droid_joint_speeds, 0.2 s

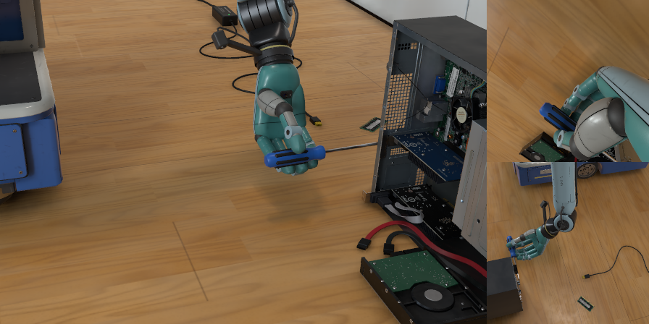R joints -91 95 33 26 -62 48 -42, 441 614 95, 98 5 -20, -20 -9 -98, 18, tips 18 39 148, 25 75 149, 4 74 149, -15 72 145, -33 71 130. Camera 1283 236 573, -83 29 -47, 32 95 3

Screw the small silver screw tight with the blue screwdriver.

[0.00, 0.00, 0.00, 0.00, -0.01, 0.00, 0.00, 0.97, 0.000, 0.000, 0.000, 0.000, 0.000, 0.000, 0.000, 0.000, 0.000, 0.000, 0.000, 0.000, 0.000, 0.000, 0.000]
